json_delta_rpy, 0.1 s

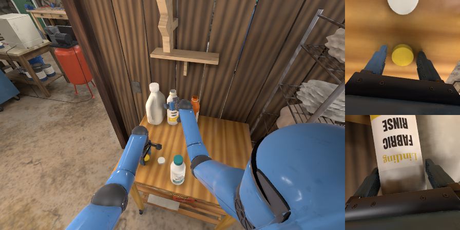R 765 -426 1012, 83 -14 -55, 16 99 0, 94. L 571 -135 864, 0 0 -100, -64 77 0, 64. Camera 102 -41 1641, 62 -36 -69, -50 -86 0

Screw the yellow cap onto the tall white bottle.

{"right": {"position": {"x": 0.4, "y": 0.0, "z": 0.2}, "grip": 0.57}, "left": {"position": {"x": 0.4, "y": -0.1, "z": -0.2}, "rotation": {"roll": -0.1, "pitch": 0.1, "yaw": 0.0}, "grip": 0.26}}
